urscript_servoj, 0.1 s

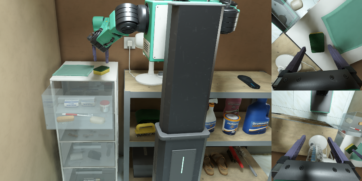R joints 96 33 -80 97 -84 102 -115, 387 -49 1125, 0 0 -100, 0 100 0, 80. L joints 53 26 -30 62 42 -102 -25, 571 311 965, 3 -3 -100, 59 81 0, 80. Torso joints 841. Camera -829 289 1350, 91 -13 -39, -13 -99 3
servoj([1.6729, 0.5836, -1.3974, 1.6943, -1.4574, 1.7867, -2.0112]) # right
rq_move(0) # right
servoj([0.9298, 0.4602, -0.5167, 1.0859, 0.7260, -1.7841, -0.4310]) # left
rq_move(0) # left
set_torso([0.841])

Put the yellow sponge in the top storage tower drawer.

servoj([0.9216, 0.4645, -0.5111, 1.0985, 0.7275, -1.7810, -0.4298]) # left
